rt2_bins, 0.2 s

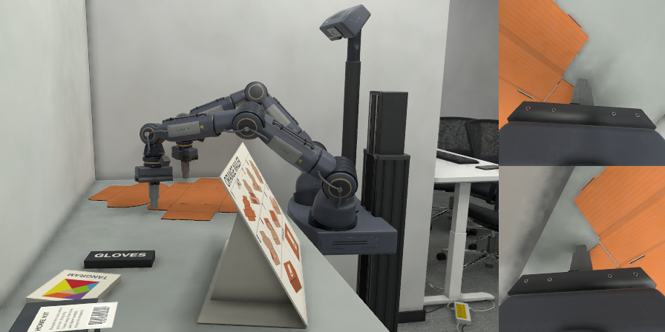R 571 -289 29, -2 -9 -100, -72 70 -5, 0. L 646 142 29, 1 9 -100, 90 43 5, 0. Base. Camera 453 1565 422, -8 -98 -19, -100 8 1

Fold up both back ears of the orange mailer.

0 128 128 121 128 126 126 255 128 125 121 128 128 128 255 128 128 128
